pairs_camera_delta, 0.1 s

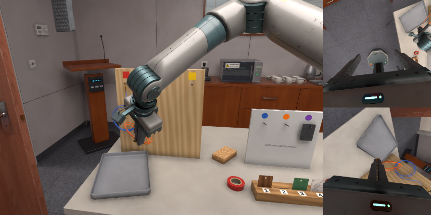R -75 111 678, -14 65 75, -61 -65 45, 4. L -152 -92 202, 1 95 31, 34 -30 89, 128. Camera 521, -1 -95 -32

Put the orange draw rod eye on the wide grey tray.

R: position x=-10 y=+12 z=+10 rotation rx=+1.5 ry=-5.8 rz=-9.6 grip=-3 | L: position x=+0 y=+0 z=+0 rotation rx=+0.1 ry=+0.0 rz=+0.0
